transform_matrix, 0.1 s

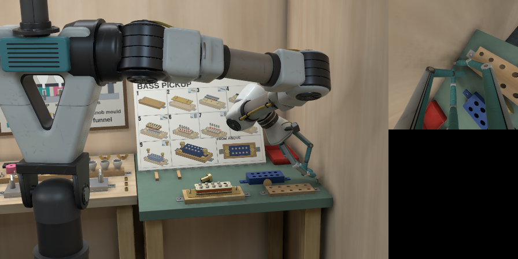R 560 -585 41, 15 -62 -77, -19 75 -64, 26, tips 0 28 181, 13 8 199, -13 8 199. Base. Camera -1154 -473 653, 95 13 -27, 13 -99 -3
matrix: -0.969 -0.192 0.154 0.560 -0.246 0.746 -0.618 -0.585 0.004 -0.637 -0.771 0.041; gripper: 0.026; thumb: 0.000 0.028 0.181; index: 0.013 0.008 0.199; middle: -0.013 0.008 0.199
base: 0.000 0.000 0.000

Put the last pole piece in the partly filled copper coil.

matrix: -0.969 -0.190 0.159 0.561 -0.248 0.745 -0.619 -0.585 -0.001 -0.639 -0.769 0.038; middle: -0.013 0.007 0.199
